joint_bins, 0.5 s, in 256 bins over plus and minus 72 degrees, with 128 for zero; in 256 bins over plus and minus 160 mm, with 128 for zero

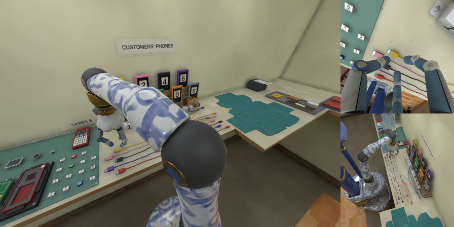R joints -63 4 -41 87 4 90 112, 401 165 55, 0 3 -100, 2 -100 -3, 34, tips 0 -25 146, 22 12 147, -22 13 146. Torso joints 195. Base. Head -26 35. Camera 19 112 417, 74 -36 -57, -44 -90 0

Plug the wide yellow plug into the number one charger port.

128 128 128 132 128 123 127 62 128 128 128 128 128 128 128 128 128 128 128 128 128 128 128
